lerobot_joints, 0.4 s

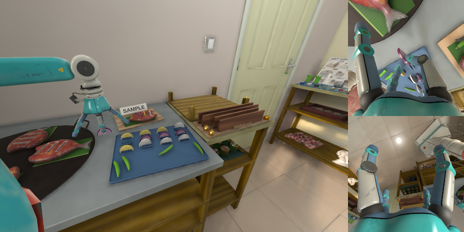R joints 89 101 -56 123 122 -104 -42, 301 -379 423, 0 0 -100, 0 100 0, 126, tips 0 -73 123, 72 0 123, 0 72 123, -72 0 123. L joints -13 66 3 112 -115 90 85, 286 519 75, 0 0 -100, 34 94 0, 0, tips 0 7 123, 86 0 117, 0 -6 123, -86 0 116. Torso joints 530. Base. Head 40 27. Camera 146 59 333, 68 57 -45, 64 -77 0
{"right_j1.pos": 88.6, "right_j2.pos": 101.4, "right_j3.pos": -55.9, "right_j4.pos": 123.1, "right_j5.pos": 121.8, "right_j6.pos": -104.4, "right_j7.pos": -42.1, "right_grip.pos": 100, "right_thumb_x.pos": 0.0, "right_thumb_y.pos": -72.6, "right_thumb_z.pos": 123.2, "right_index_x.pos": 72.4, "right_index_y.pos": 0.0, "right_index_z.pos": 123.3, "right_middle_x.pos": 0.0, "right_middle_y.pos": 72.4, "right_middle_z.pos": 123.3, "right_ring_x.pos": -72.4, "right_ring_y.pos": 0.0, "right_ring_z.pos": 123.3, "left_j1.pos": -12.6, "left_j2.pos": 66.3, "left_j3.pos": 3.2, "left_j4.pos": 112.4, "left_j5.pos": -115.0, "left_j6.pos": 89.7, "left_j7.pos": 85.4, "left_grip.pos": 0, "left_thumb_x.pos": 0.0, "left_thumb_y.pos": 7.0, "left_thumb_z.pos": 122.7, "left_index_x.pos": 85.7, "left_index_y.pos": 0.0, "left_index_z.pos": 116.9, "left_middle_x.pos": 0.0, "left_middle_y.pos": -6.2, "left_middle_z.pos": 122.8, "left_ring_x.pos": -86.1, "left_ring_y.pos": 0.0, "left_ring_z.pos": 116.4, "t1.pos": 529.6, "forward.pos": 0.0, "left.pos": 0.0, "turn_left.pos": 0.0, "pan.pos": 40.0, "tilt.pos": 27.0}

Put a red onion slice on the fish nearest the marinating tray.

{"right_j1.pos": 88.4, "right_j2.pos": 101.6, "right_j3.pos": -56.0, "right_j4.pos": 123.3, "right_j5.pos": 121.7, "right_j6.pos": -104.2, "right_j7.pos": -42.1, "right_grip.pos": 100, "right_thumb_x.pos": 0.0, "right_thumb_y.pos": -72.5, "right_thumb_z.pos": 123.2, "right_index_x.pos": 72.3, "right_index_y.pos": 0.0, "right_index_z.pos": 123.3, "right_middle_x.pos": 0.0, "right_middle_y.pos": 72.3, "right_middle_z.pos": 123.3, "right_ring_x.pos": -72.3, "right_ring_y.pos": 0.0, "right_ring_z.pos": 123.3, "left_j1.pos": -35.7, "left_j2.pos": 63.8, "left_j3.pos": 23.3, "left_j4.pos": 109.9, "left_j5.pos": -111.9, "left_j6.pos": 84.5, "left_j7.pos": 87.2, "left_grip.pos": 0, "left_thumb_x.pos": 0.0, "left_thumb_y.pos": -1.7, "left_thumb_z.pos": 117.9, "left_index_x.pos": 83.0, "left_index_y.pos": 0.0, "left_index_z.pos": 118.1, "left_middle_x.pos": 0.0, "left_middle_y.pos": 6.5, "left_middle_z.pos": 114.9, "left_ring_x.pos": -80.1, "left_ring_y.pos": 0.0, "left_ring_z.pos": 120.1, "t1.pos": 530.8, "forward.pos": 0.0, "left.pos": 0.0, "turn_left.pos": 0.0, "pan.pos": 40.0, "tilt.pos": 27.0}
